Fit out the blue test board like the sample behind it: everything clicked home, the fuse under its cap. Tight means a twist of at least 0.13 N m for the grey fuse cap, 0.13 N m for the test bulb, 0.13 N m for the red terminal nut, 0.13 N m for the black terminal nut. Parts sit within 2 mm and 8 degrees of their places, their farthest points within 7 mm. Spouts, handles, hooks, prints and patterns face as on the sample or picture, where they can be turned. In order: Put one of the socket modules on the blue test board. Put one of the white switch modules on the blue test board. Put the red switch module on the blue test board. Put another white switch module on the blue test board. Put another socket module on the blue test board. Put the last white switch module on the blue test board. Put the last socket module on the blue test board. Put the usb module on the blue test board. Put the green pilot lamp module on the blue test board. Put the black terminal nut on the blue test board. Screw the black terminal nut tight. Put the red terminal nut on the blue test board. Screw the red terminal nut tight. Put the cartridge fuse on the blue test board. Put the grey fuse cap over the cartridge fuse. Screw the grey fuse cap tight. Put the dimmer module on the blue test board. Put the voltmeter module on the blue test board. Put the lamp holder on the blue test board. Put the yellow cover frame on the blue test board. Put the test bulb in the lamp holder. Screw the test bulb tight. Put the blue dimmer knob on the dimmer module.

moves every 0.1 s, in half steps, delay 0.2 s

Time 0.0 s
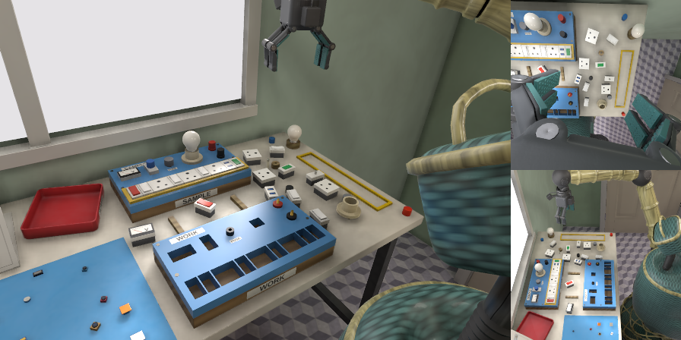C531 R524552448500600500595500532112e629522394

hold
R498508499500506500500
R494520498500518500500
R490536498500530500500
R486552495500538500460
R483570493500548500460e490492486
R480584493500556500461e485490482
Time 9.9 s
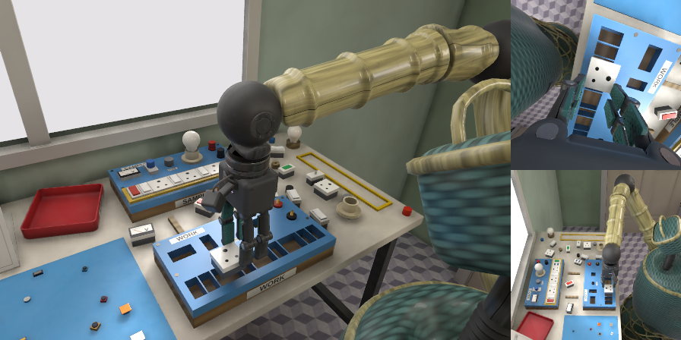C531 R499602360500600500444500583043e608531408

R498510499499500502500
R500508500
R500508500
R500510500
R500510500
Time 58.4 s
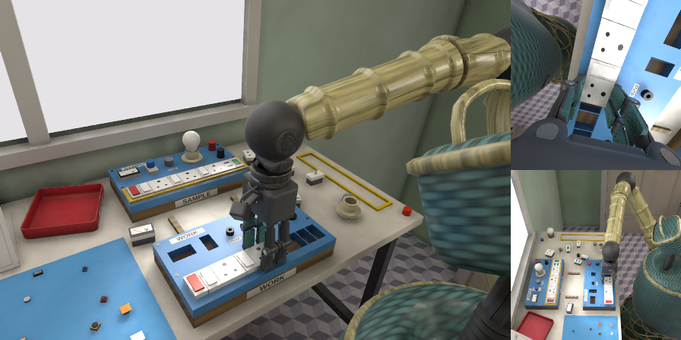C531 R508611366500600500444500583044e618533411

hold
R500498500500500500510
hold
R500500500
hold
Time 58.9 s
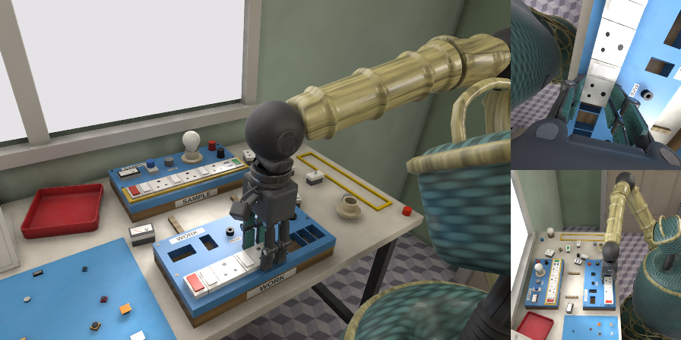C531 R508611366500600500444500583044e618534412

hold
hold
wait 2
R500488500
R502476501
R506466512500502500500
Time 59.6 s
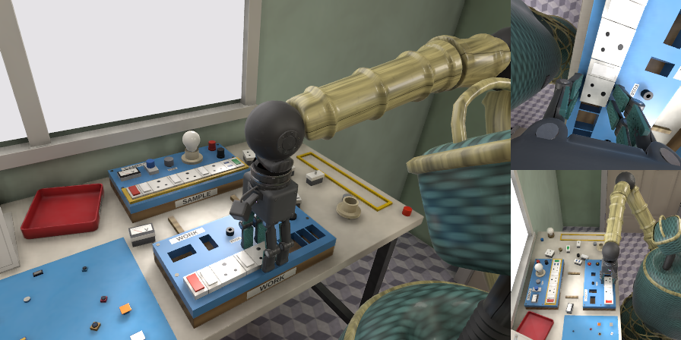C531 R508611366500600500444500583054e618534412

R512462528500504500507
R520468551500508500500
R526476570500514500500e549516517
R533486582500516500500e554522521
R537492590501516498500e558524519
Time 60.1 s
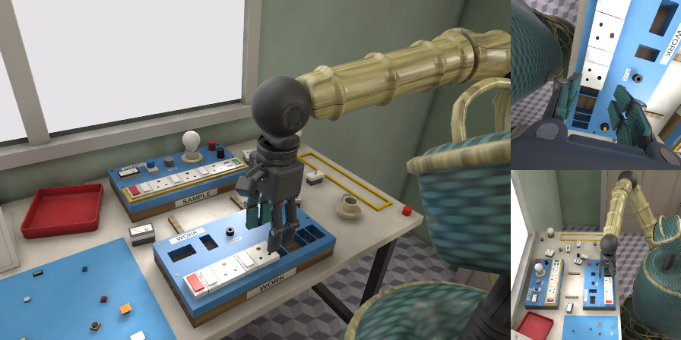C531 R511602372500600500447500585062e624533411

R538498593501516498500e556526518
R536504594500516500500e553526518
R536508594500516500500e552526517
R538512593501516498500e547528516
R535518586503516500500e541528514
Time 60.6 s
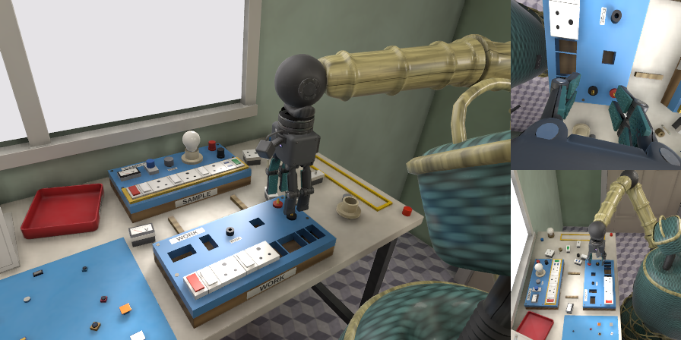C531 R521601396500600499460501592061e640540417

R531522578503516500500e537524514
R525524564501512498500
R519528550501508498500
R511526530502506501500
R505520513
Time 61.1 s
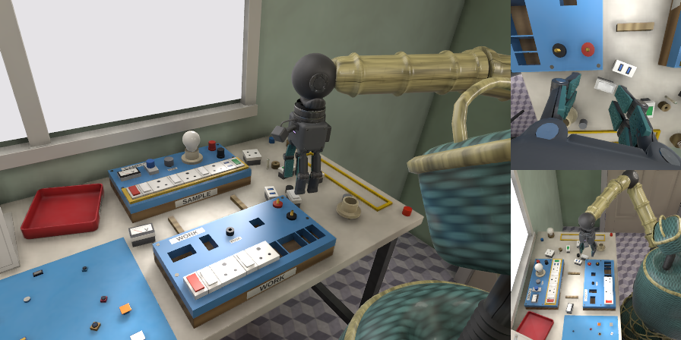C531 R530606418500600499474501596061e650548421

R501512506
R499506502501500498500
R500502500
hold
hold
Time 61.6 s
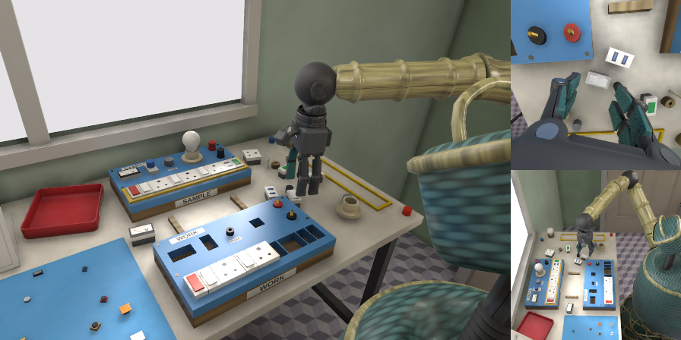C531 R532611423500600500476500597061e652550422

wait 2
R500506500
R500514500
R500520500
R501522498e501512508
R501522498
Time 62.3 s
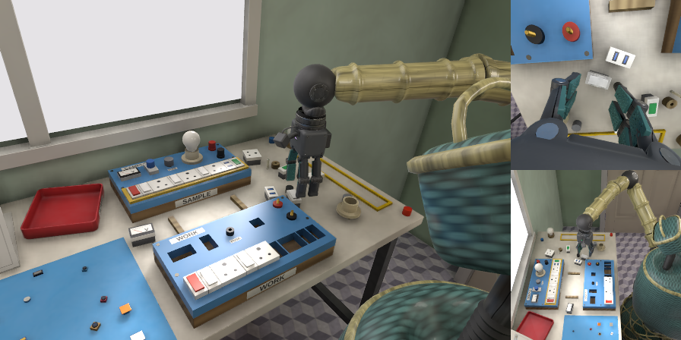C531 R532612423500600500476500597061e652550423

R500522500
R498514499
R498508499
R500504500
hold
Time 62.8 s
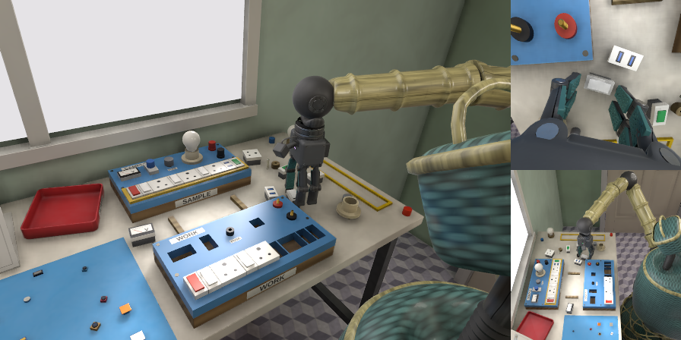C531 R532618423500600500476500597061e652552424

hold
R498500499500500500474
hold
hold
R500498500
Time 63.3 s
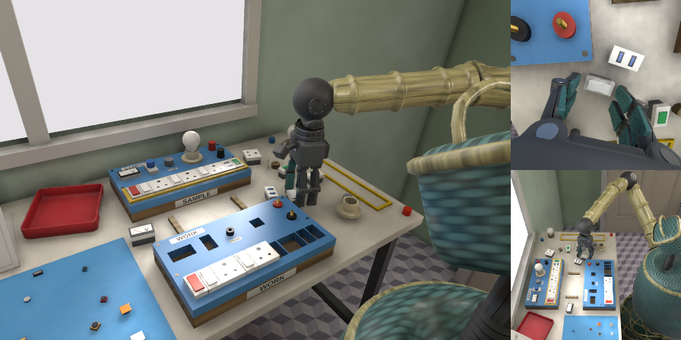C531 R532618423500600500476500597058e652552424

hold
hold
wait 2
R500484500
R500466500
R498448496e501486488
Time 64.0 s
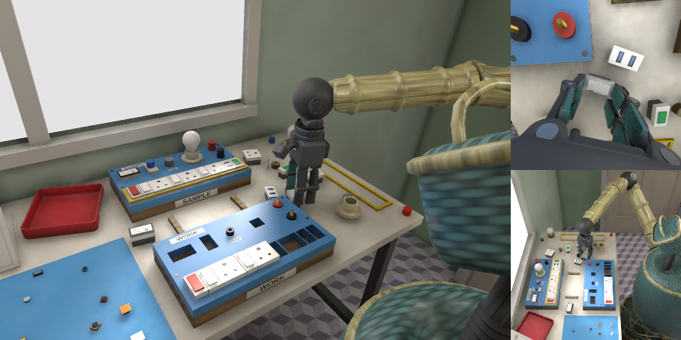C531 R532618423500600500476500597043e652552424

R496436488500498500500e498484486
R489434463500492500500e489476480
R481438433500486500500e480468476
R475452411501482498500e472466478
R474468401500480500500e466468479
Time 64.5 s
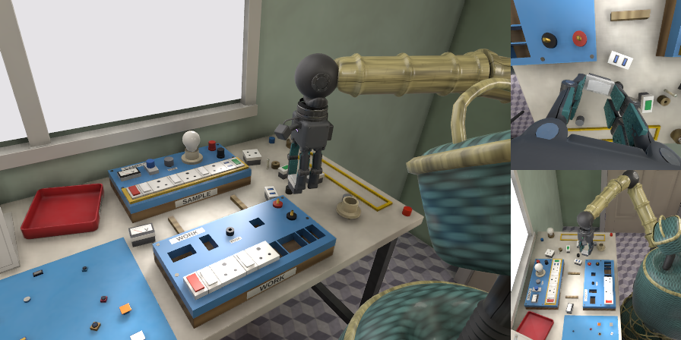C531 R531604419500600500474500597043e652548420

R472482394498478499500e462470481
R470490393497478500500e458472483
R471500396497480500500e454476485
R474510401498480499500e453478487
R478522416500482500500e458484490
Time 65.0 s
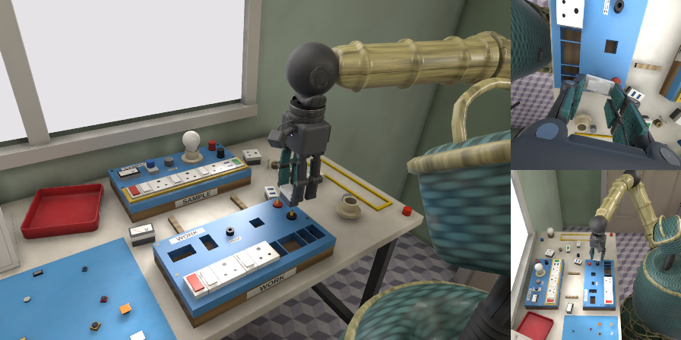C531 R523596393500600501456500590043e642539414

R481530433499486502500e463490496
R489530460e476498503
R496528485497498500500
R500520497
R498512499
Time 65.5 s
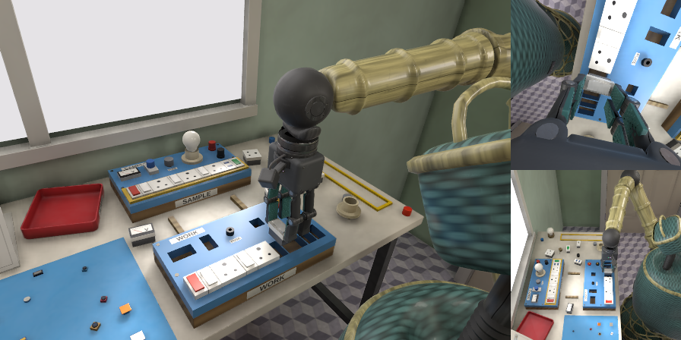C531 R518601373500600501444499583043e631534412

R498504499
hold
hold
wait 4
R500506500
R500510503500498500500
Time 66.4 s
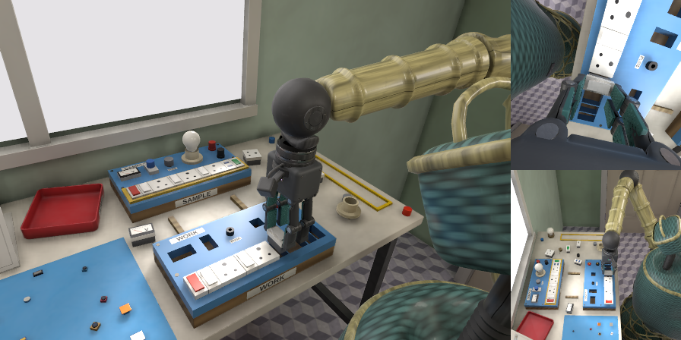C531 R518604372500600500444500583043e631535413

R499510502
R500508500
R500508500
R500510500
R500514500
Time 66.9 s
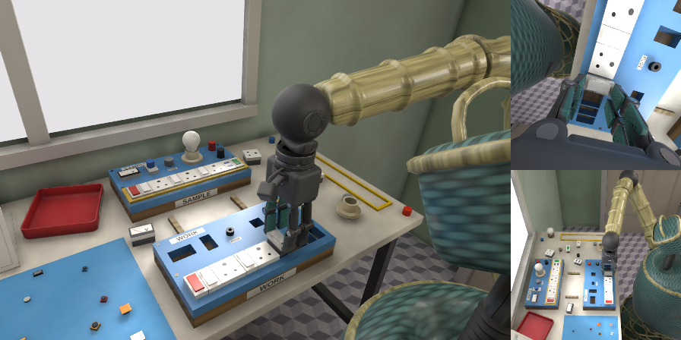C531 R518606372500600500444500583043e630535413

R500518500
R500520500
R500524500
R500532500
R500534500e489510509
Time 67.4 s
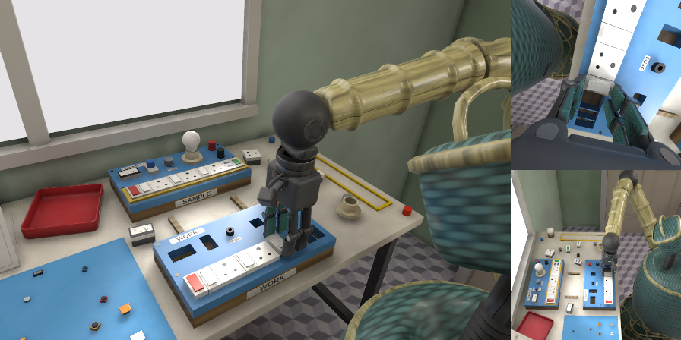C531 R518609372499600500444500583043e630536414

R500540500
R500544500
hold
R500534500
R500522500
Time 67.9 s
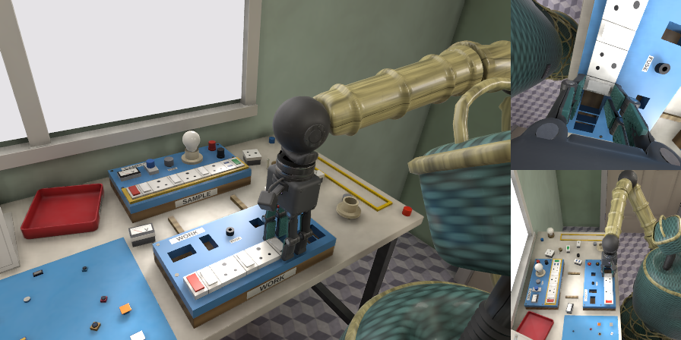C531 R518611372499600499444500583043e630537415

R500508500
R500500500
R500496500
R500494500
hold
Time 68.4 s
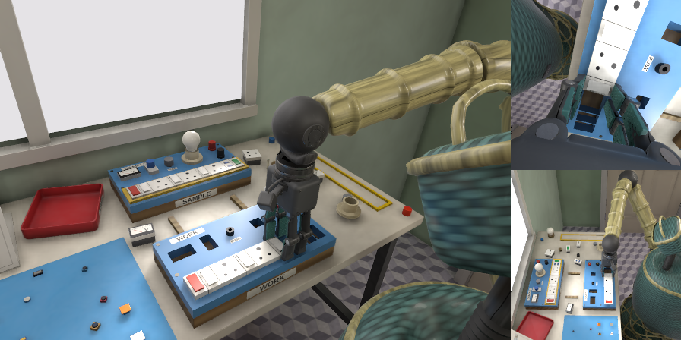C531 R518611372499600499444500583043e630537414

hold
R500498500501500498510
R500500500
hold
hold
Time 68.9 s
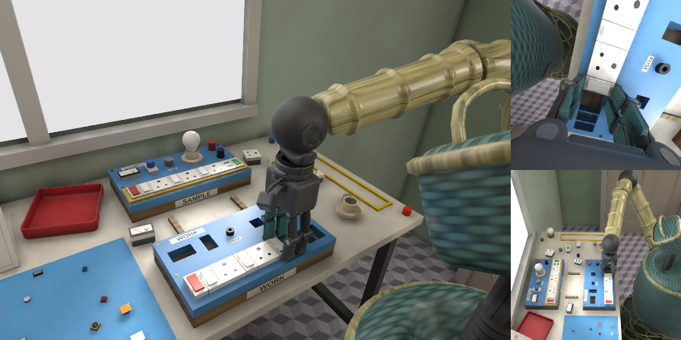C531 R518611372500600500444500583053e630536414

hold
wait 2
R500488500
R500476500e506500499
R498466510500506500500e510498497
R496464527500516500507e512494494
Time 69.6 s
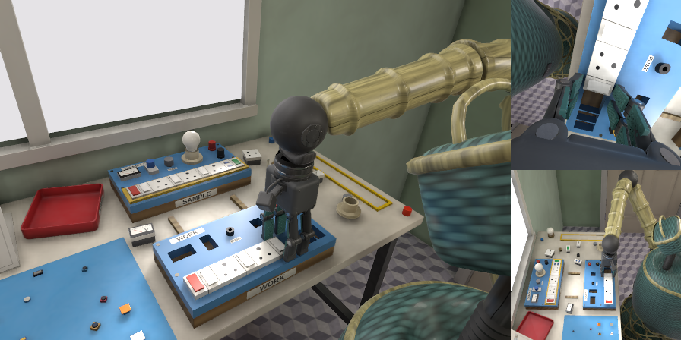C531 R518610373500600500444500583054e630536413

R491466550500528500500e514492490
R488476572500540500500e513494492
R484484592500550500500e510496493
R484486599502554501500e506496492
R482490602502558501500e500494493
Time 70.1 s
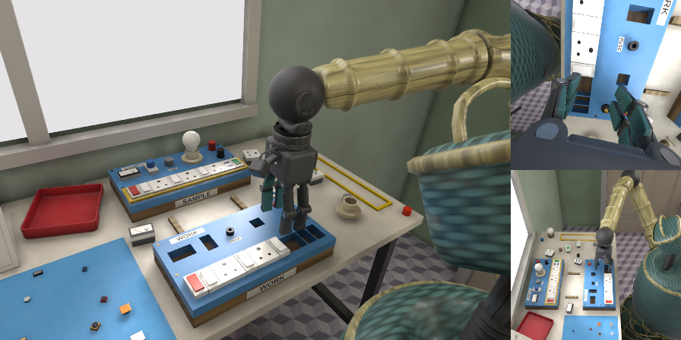C531 R516602383500600500461500592061e633535412

R482494605502558501500e493494493
R481498607503558500500e487494494
R482500605503558500500e482494495
R482502605502560501500e477494498
R481506607502560501500e473496500
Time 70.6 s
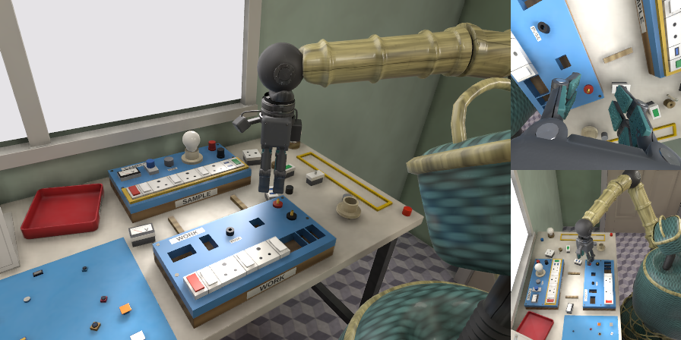C531 R512599411500600499513501599061e632534411

R481508607503558500500e467498501
R481510604503558500500e462502502
R481512604502558501500e459504506
R482516605502558501500e457506509
R484520599503554500500e455508512
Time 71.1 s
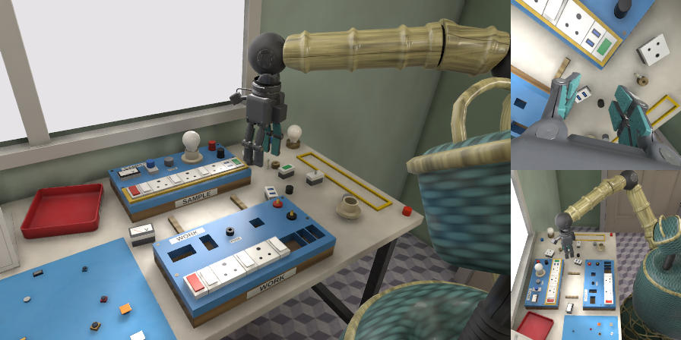C531 R508601439500600499563500577061e625534411

R484524589503550500500e455510512
R486528576502542501500e461512514
R489530561502534501500e469512513
R492528539503522500500e479510509
R495524518503512500500
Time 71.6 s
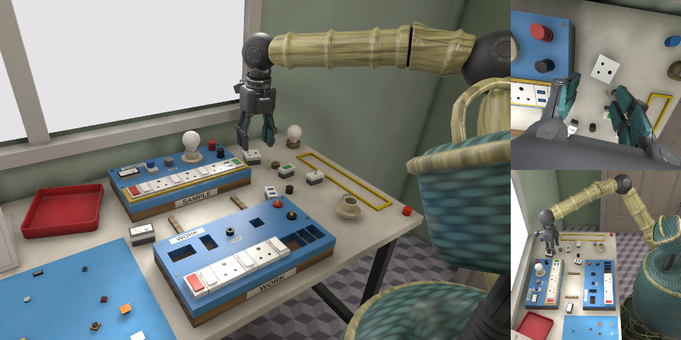C531 R504606465500600499592500539061e613536415

R497514508
R499506502
R500504500
hold
hold
